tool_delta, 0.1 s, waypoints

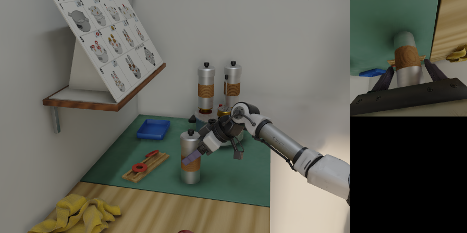R 46 542 999, -67 70 25, -35 0 -94, 81. Base. Camera 633, 0 38 92, 100 1 0

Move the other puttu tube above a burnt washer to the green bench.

R497500477500500500500 B500500500
